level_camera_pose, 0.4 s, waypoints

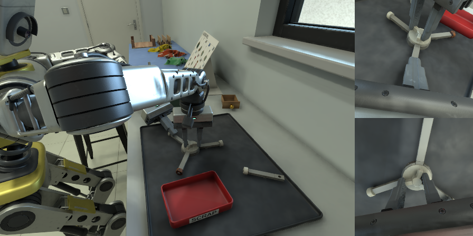R 33 376 445, 1 100 0, -100 1 -4, 31. L -28 381 513, 59 52 -62, -72 0 -69, 0. Base. Camera 414, -2 53 85, 100 4 0
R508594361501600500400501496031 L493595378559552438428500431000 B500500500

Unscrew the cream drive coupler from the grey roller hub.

R508594362500600500447500415000 L493598378558555440428500430000
